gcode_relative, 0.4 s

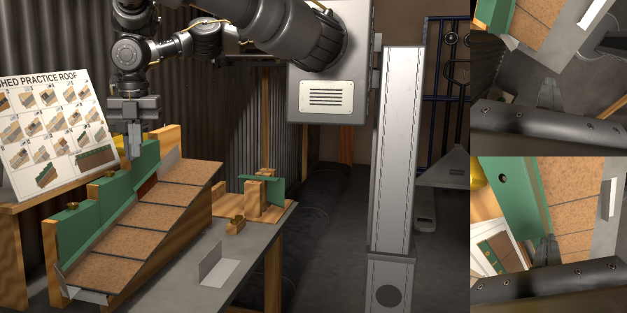R 628 -17 318, 0 0 -100, -100 7 0, 1. L 440 300 415, 0 0 -100, -97 -26 0, 0. Base. Camera -54 1236 652, 27 -93 -24, -96 -27 -1

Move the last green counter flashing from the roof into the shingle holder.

T1 G91 G1 X-49.3 Y6.4 Z39.6 A0.0 B0.0 C0.0 S0.1
